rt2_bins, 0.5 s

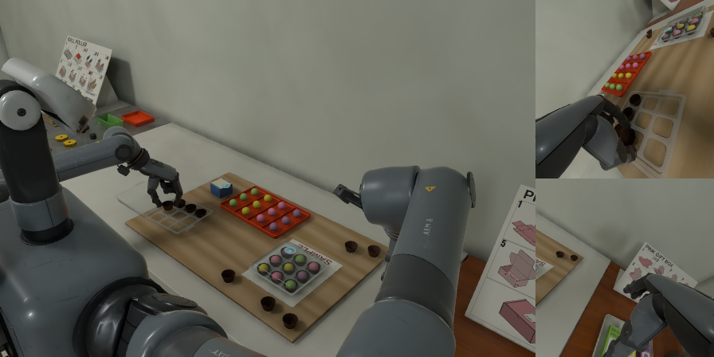R 482 -325 242, -1 0 -100, 99 -13 -1, 96, tips 17 -13 122, 29 106 123, 6 107 125, -18 107 121. L 471 420 49, -1 0 -100, -90 44 0, 15, tips 17 -24 123, 25 -68 125, 6 -44 71, -13 -40 63. Camera -87 -590 750, 60 63 -49, 72 -69 -1

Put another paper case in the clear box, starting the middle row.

0 128 127 128 128 128 128 0 128 128 128 128 128 128 128 128 128 128 128 128 128 128 127 128 128 128 221 129 129 129 128 127 128 128 128 128 128 128 128
